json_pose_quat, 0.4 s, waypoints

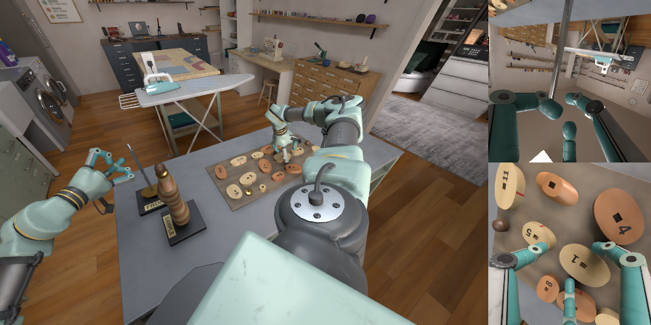R 247 -770 35, -20 -30 -93, 52 77 -36, 76, tips 0 -47 147, 40 23 146, -40 23 146. L 616 -233 219, 37 -92 -14, 64 36 -68, 9, tips 0 0 147, 17 -9 108, -16 -10 108. Base. Head -59 42. Camera 68 -76 596, 38 -63 -67, -85 -52 0
{"right": {"position": [0.247, -0.770, 0.035], "rotation": [0.055, -0.288, -0.940, 0.175], "gripper": 0.076, "thumb": [0.000, -0.047, 0.147], "index": [0.040, 0.023, 0.146], "middle": [-0.040, 0.023, 0.146]}, "left": {"position": [0.616, -0.233, 0.219], "rotation": [0.372, 0.163, 0.737, -0.541], "gripper": 0.009, "thumb": [0.000, 0.000, 0.147], "index": [0.017, -0.009, 0.108], "middle": [-0.016, -0.010, 0.108]}, "base": [0.000, 0.000, 0.000], "head": [-1.026, 0.735]}

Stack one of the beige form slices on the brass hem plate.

{"right": {"position": [0.247, -0.770, 0.029], "rotation": [0.054, -0.288, -0.940, 0.175], "gripper": 0.056, "thumb": [0.000, -0.036, 0.146], "index": [0.029, 0.017, 0.145], "middle": [-0.030, 0.017, 0.145]}, "left": {"gripper": 0.010, "thumb": [0.000, -0.001, 0.147], "index": [0.017, -0.010, 0.108], "middle": [-0.016, -0.009, 0.108]}}
